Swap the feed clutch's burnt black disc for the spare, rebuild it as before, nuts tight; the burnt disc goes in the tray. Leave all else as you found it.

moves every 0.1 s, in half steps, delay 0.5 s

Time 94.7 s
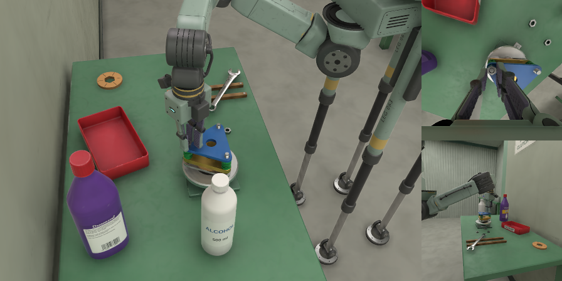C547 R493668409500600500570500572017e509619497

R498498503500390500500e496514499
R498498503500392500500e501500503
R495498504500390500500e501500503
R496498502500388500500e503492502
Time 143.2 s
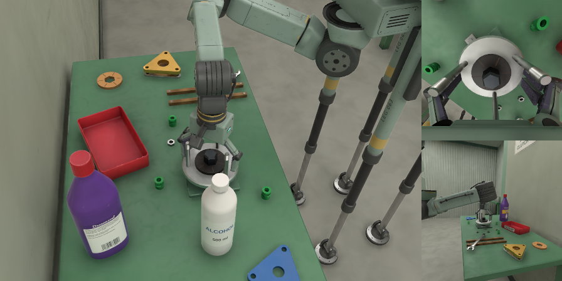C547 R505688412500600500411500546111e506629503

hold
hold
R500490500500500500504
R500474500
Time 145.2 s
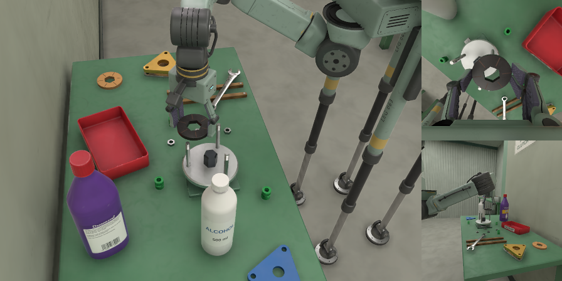C547 R493661416501600500412501548076e510620503

R408540532499508502500
R409548530501506503500
R418556528501506503500
R427566525501508503500
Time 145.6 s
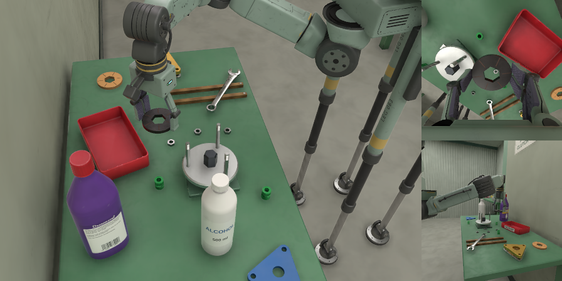C547 R472665424501600500415501552076e509624503

R447566517501506503500
R470556508501504503500
R486536503
R497516501500502500500
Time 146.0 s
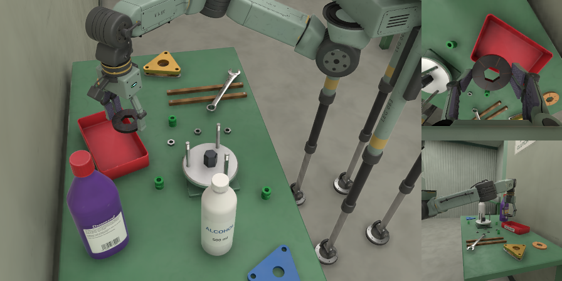C547 R452672431501600500417501556076e506629501

hold
hold
hold
hold
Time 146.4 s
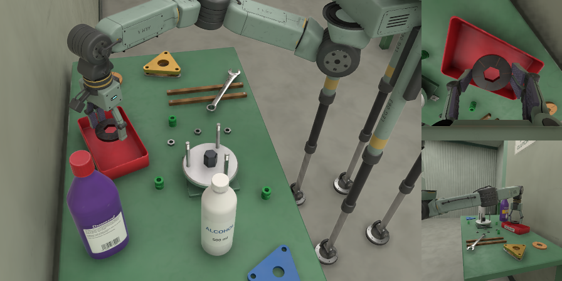C547 R441685435500600500420500560076e504636499

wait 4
R506508499
R510518500
R509530501
R504536501
R500540500
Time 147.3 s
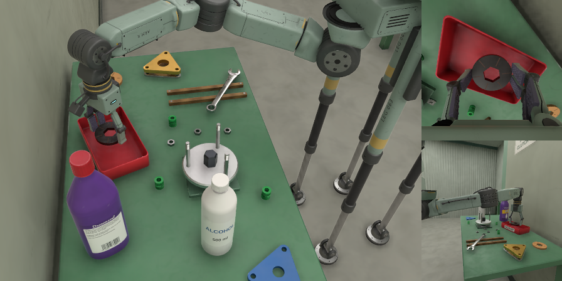C547 R441687435500600500421500561076e503637499

R498536499
R500526500
R502514501
R500506500
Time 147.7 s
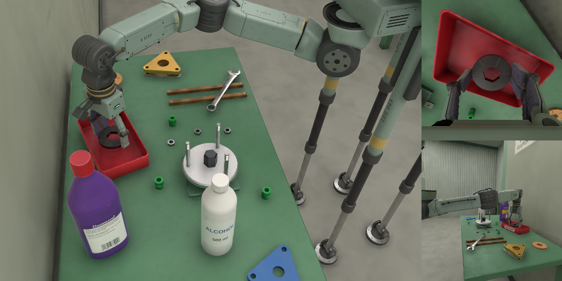C547 R442692435500600500420500561076e503638500

hold
hold
R500504500500500500512
hold
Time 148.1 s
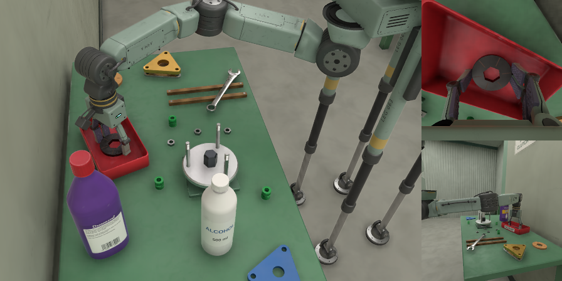C547 R442698435500600500421500561076e503642501

R500500500
R500494500
R500480500
R500468500
R500456500
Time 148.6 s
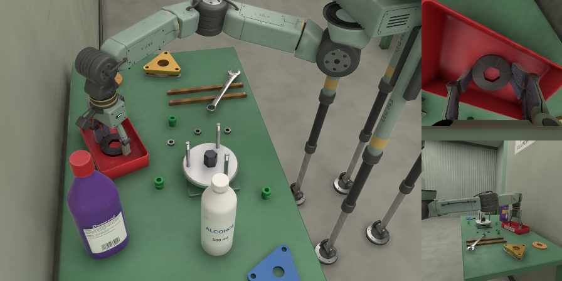C547 R442698435500600501421500561078e503642501

R499450504
R495450525500498500500
R489454551500496500500
R483466578498492499500
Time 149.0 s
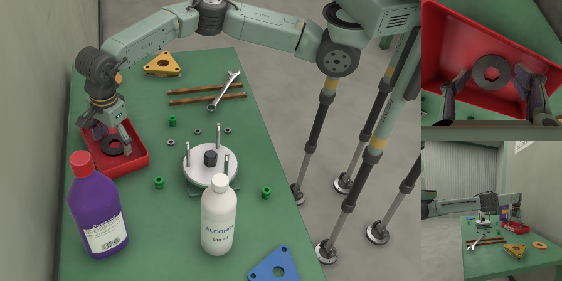C547 R442697435500600501421500561088e503641501

R483480592498490499500
R479490605500488500500
R480496600500488500500
R478500603500490500500
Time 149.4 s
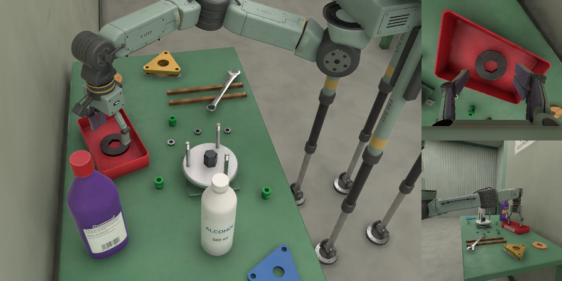C547 R442687437500600501420500560088e504637501

R480504600500490500500
R479508602502490501500
R481514598502490501500
R481518598500490500500
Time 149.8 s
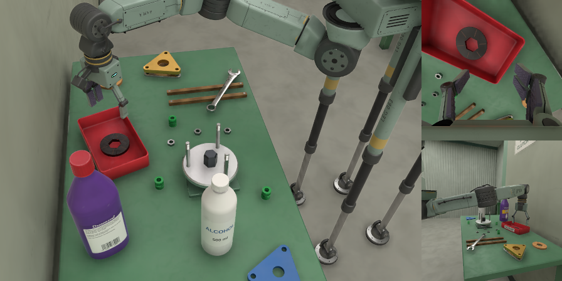C547 R438682455500600500416500555088e507635511

R481524598500488500500
R481532591500488500500
R482538582503490499500
R489540555503492499500
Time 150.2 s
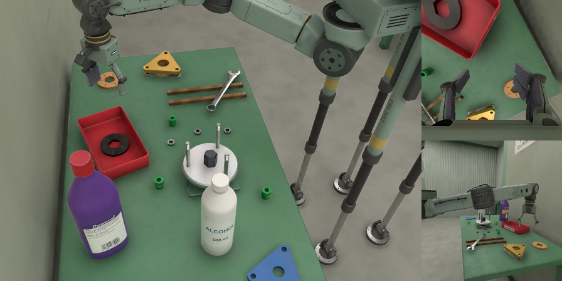C547 R433683477500600500412500548088e511636521

R494534530502494501500
R497522512
hold
hold
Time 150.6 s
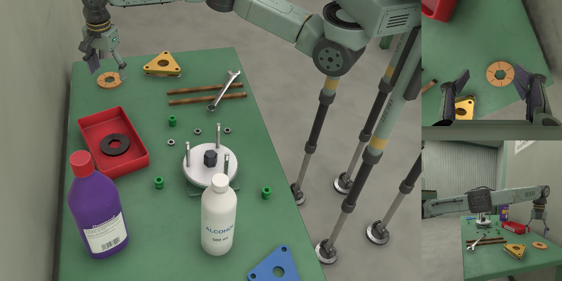C547 R429688497500600499408500540088e514639527

R501498498
hold
hold
hold
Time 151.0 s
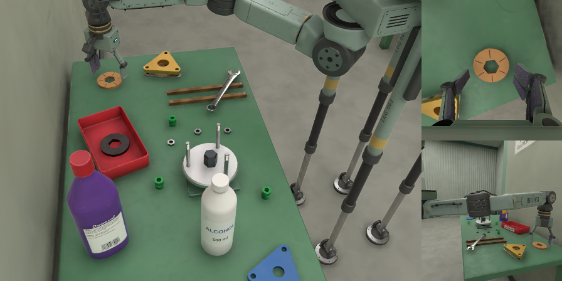C547 R428695505500600500407500536088e514643529

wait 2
R499506497500516500500
R498510492500532500500
R498514489500538500500
R498512489500536500500
R499512494500524500500
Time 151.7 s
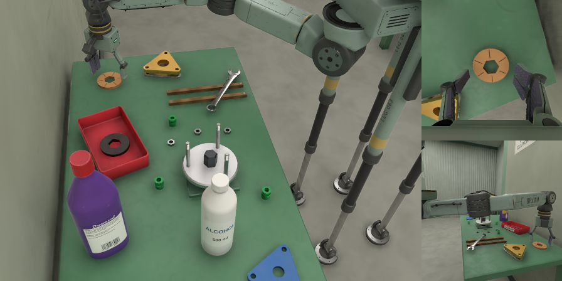C547 R428695505500600500407500536088e515642529

R499510497
R500510500
R501508503
R501506503
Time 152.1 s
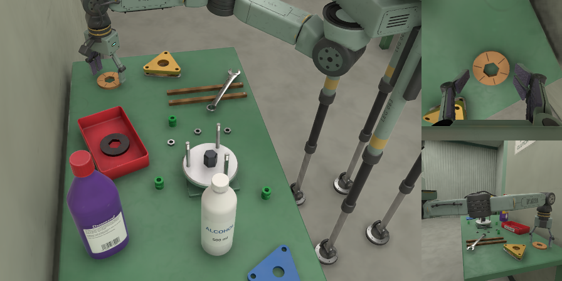C547 R427696504500600500415500552088e514643529

hold
hold
hold
R500500500500500500482
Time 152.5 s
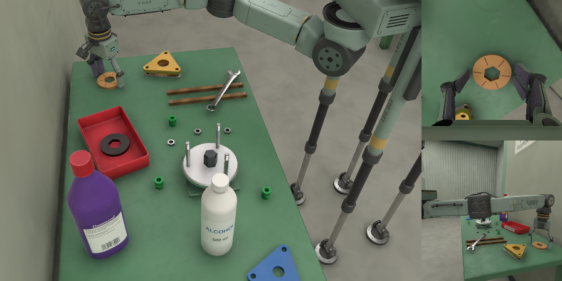C547 R427698503500600500421500561088e514644528

hold
hold
hold
hold
hold
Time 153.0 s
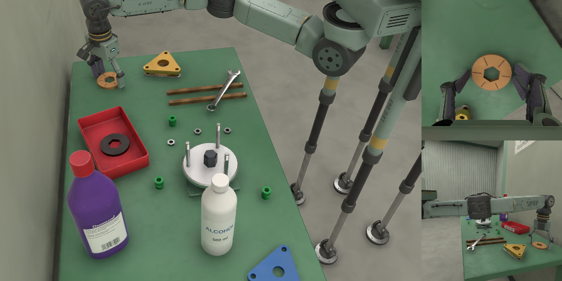C547 R427699503500600500421500561088e514644529

hold
hold
R500498500
R500494500
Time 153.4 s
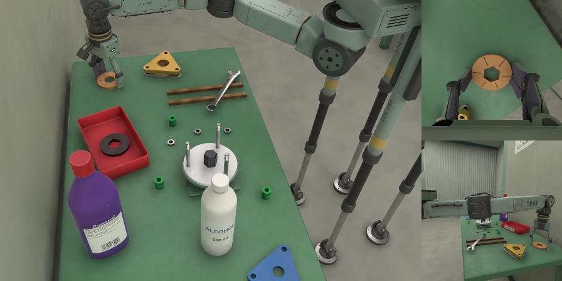C547 R427699503500600500421500561077e514644529

R503478495
R508454488500504500500e501486498
R521434476500508500500e509472504
R538424456500512500500e513464509
R551426440500514500500e516460511
R557436430498514499500
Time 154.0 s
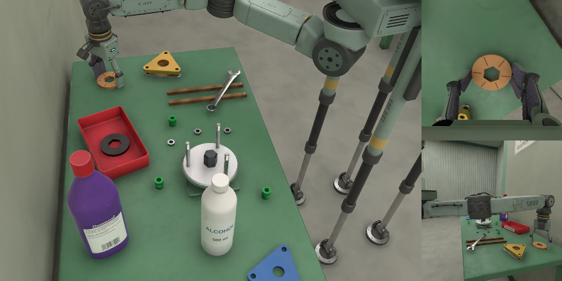C547 R427699503500600500421500561076e514644529

R563448426499516497500
R566452422499516497500
R567456420498514499500
R570462419498514499500
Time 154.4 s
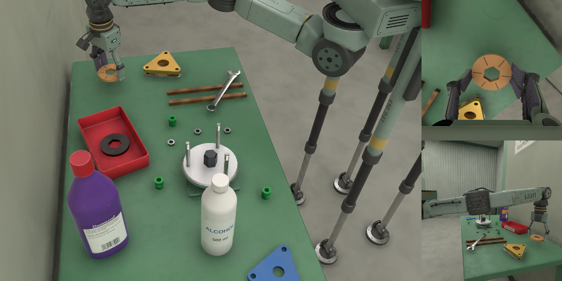C547 R432687498499600500424499565076e516639530

R570466419498516499500
R568470418499516497500
R570472415499514497500
R573474414498514499500
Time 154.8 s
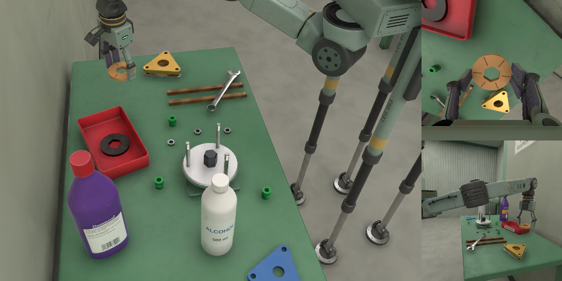C547 R444675483499600501432499573076e519631531

R571476418498514499500
R569478417498514499500
R568482415498514499500
R570484415498516499500
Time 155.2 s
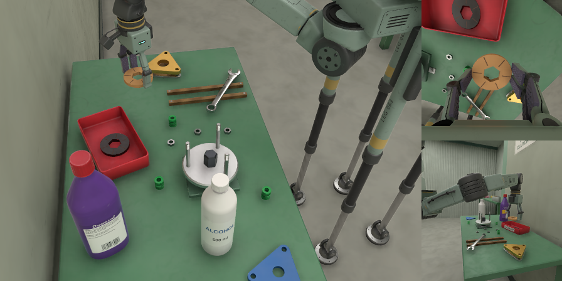C547 R459667466499600500440499580076e520626530

R573488414500516500500e481490453
R572490416500514500500e473504450
R570496415499514497500e475498444
R570500415499514497500e474502439
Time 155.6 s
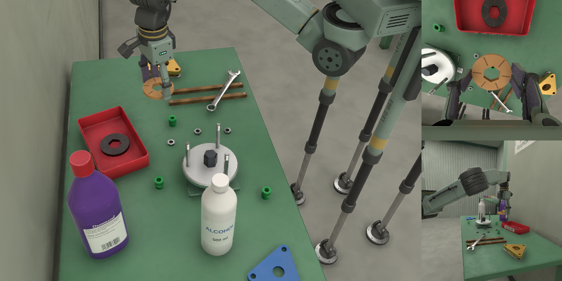C547 R474662449500600500449500586076e520619525

R567512420500512500500e471516439
R559530431500510500500e476518450
R538540456498508499500
R518544481
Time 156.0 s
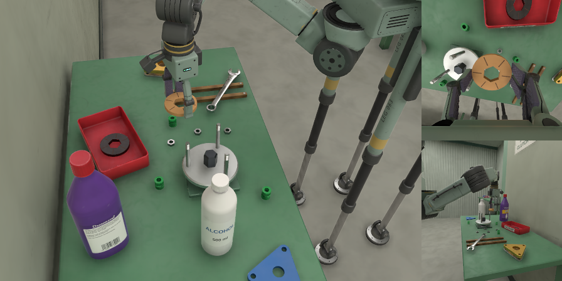C547 R489660431499600500458499591076e516617515

R503546495
R497546501
R499544502
R500538500
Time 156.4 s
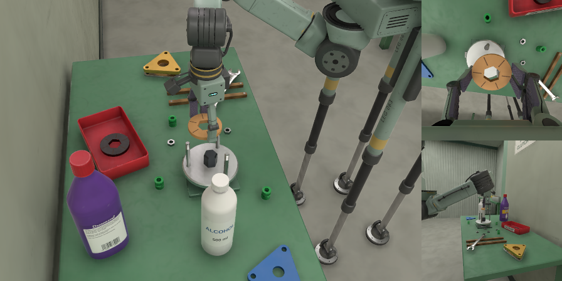C547 R503662415500600501467499594076e511618503

R500528500
hold
hold
hold
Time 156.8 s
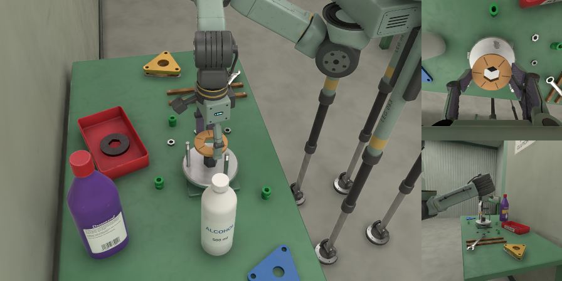C547 R505672412500600500469500595076e509621502

hold
R499502502
R499506502
R500512500
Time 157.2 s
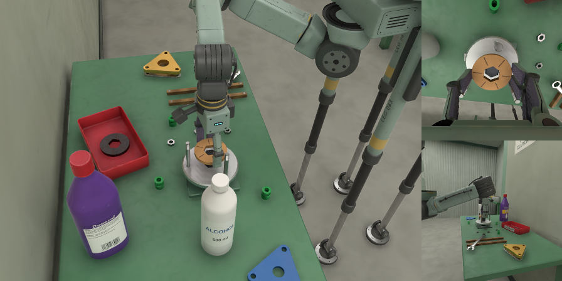C547 R505678412500600500468500595076e508624502

R500516500
R500522500
R500526500
R500530500
R500530500
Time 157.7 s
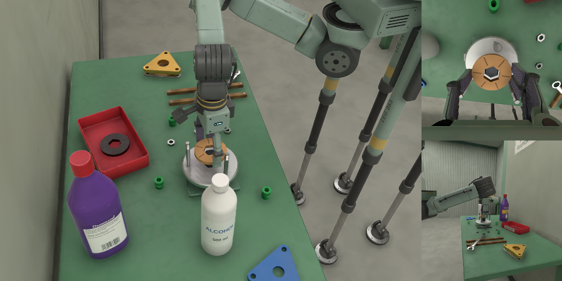C547 R505678412500600500468500595076e508624502

R500522500
R500512500
R500506500
hold
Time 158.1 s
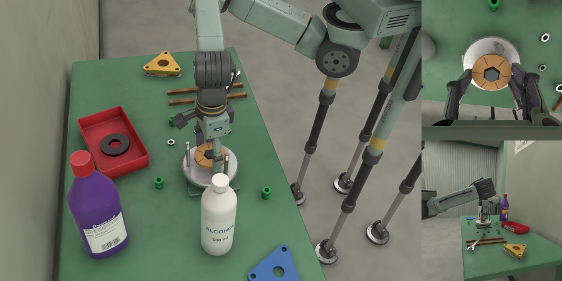C547 R505683412500600500468500595076e508626503

hold
hold
hold
hold
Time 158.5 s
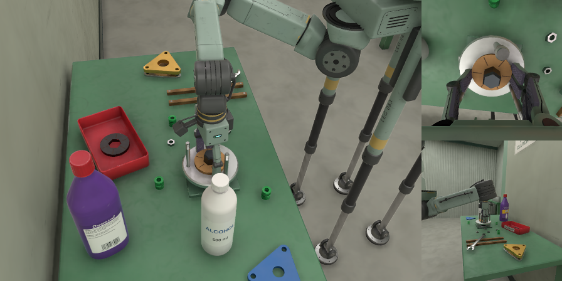C547 R505687412500600500468500595076e507628503

hold
R500500500500500500540
hold
R500498500
R500494500
R500482500
R500468500
R500456500
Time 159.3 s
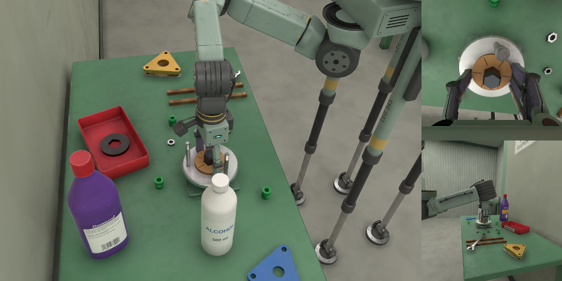C547 R505688412500600500468500595080e507628503

R500450500
R500446500
R500446500
R500446500
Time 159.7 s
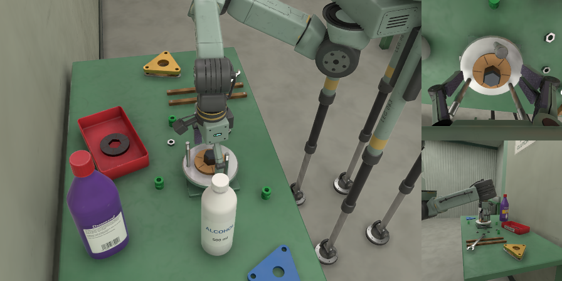C547 R505685412500600500468500595112e507627503

R498448506e506484499
R490450529500496500500
R480458557500492500500
R471472584500488500500
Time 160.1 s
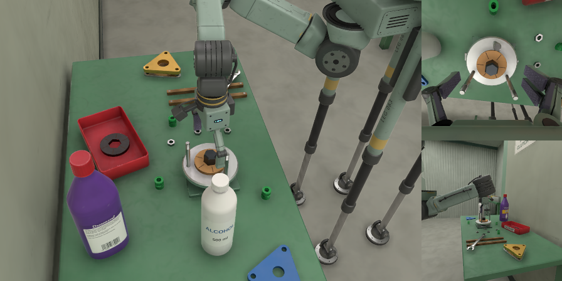C547 R505674412500600500468500595116e509622502

R468486599500484500500
R464498609500482500500
R463504610500482500500
R464508609503482499500
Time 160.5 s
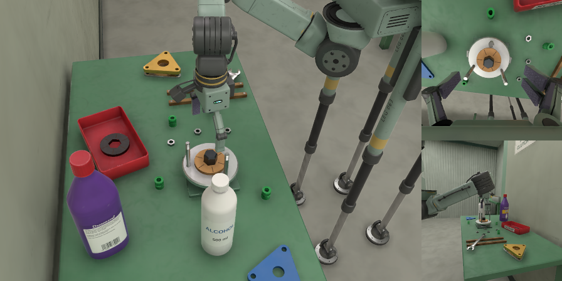C547 R504664416500600500467500594116e511619503

R466510606503482499500e547512573
R466514606500484500500e550510568
R466518606500484500500e557502566
R465522604502482501500e557500558
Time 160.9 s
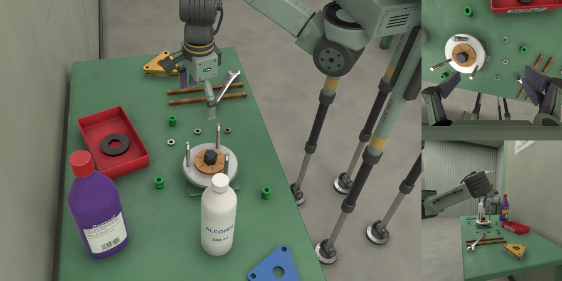C547 R497661437500600499456501590116e516622520

R465522604502482501500e550512551
R465524604502482501500e549514548
R466530603500482500500e549504541
R468534604502482501500
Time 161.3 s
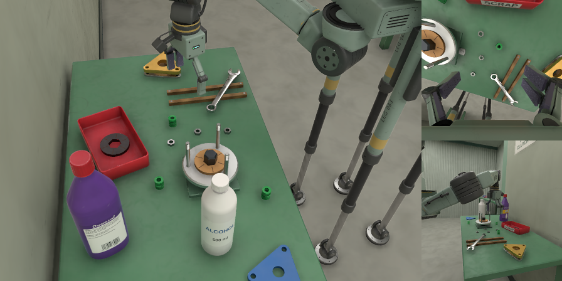C547 R490663460500600499445501583116e525627537

R467536601502484501500
R468544597502484501500e532520527
R469550595500482500500e531510521
R472560587502482501500e527520521
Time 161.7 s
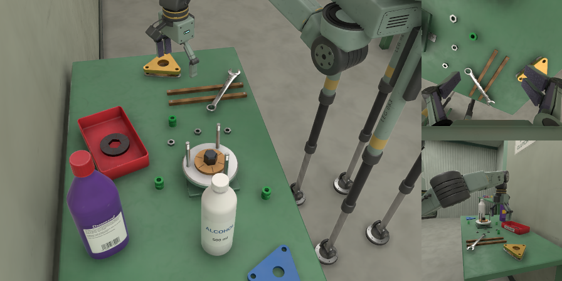C547 R482669482500600499434500575116e537629549

R476566573502482501500e515534517
R484564548502486501500e510534514
R491550523502490501500
R497528508
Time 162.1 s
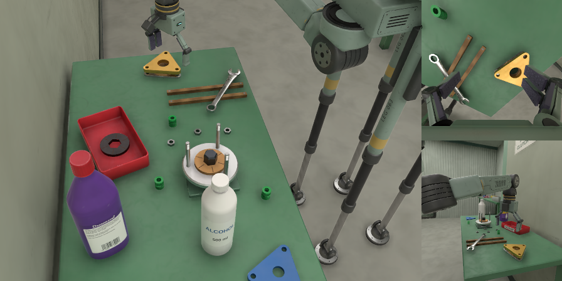C547 R475677503500600499425501566116e545633556

hold
R501500498500500500500
hold
hold
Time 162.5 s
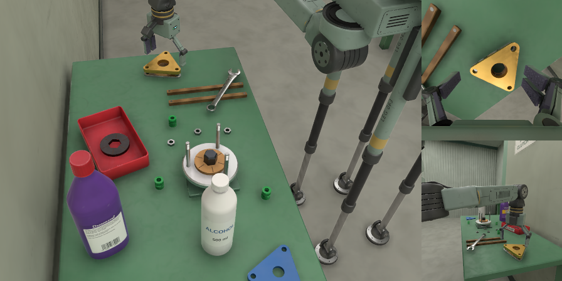C547 R471690516500600500418500558116e549638560

hold
hold
hold
hold
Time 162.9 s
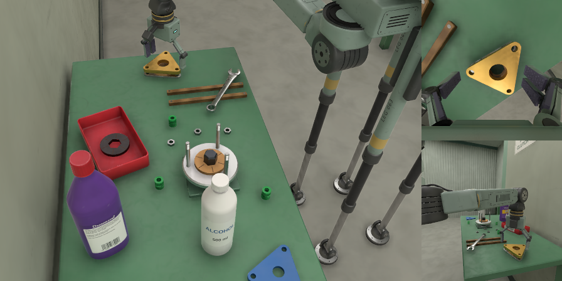C547 R471692517500600500417500556116e549640560

R500514500
R500530500
R500538500
R500534500
R500524500
R500516500
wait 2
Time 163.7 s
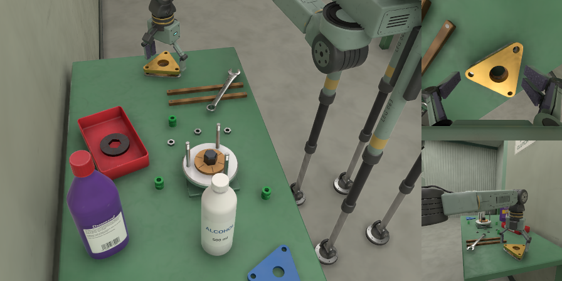C547 R471695517500600500417500556116e549642561

hold
R500498500
hold
R500496500
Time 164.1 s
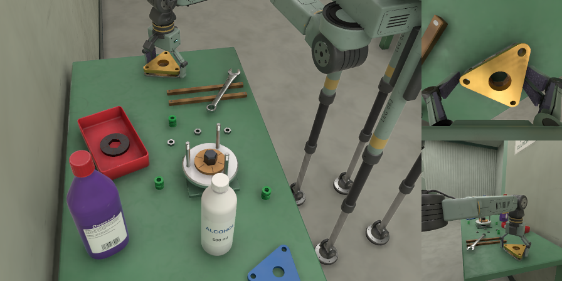C547 R471701517500600500417500556116e549644561

R500494500
R500484500
R500472500
R500462500
R500462500
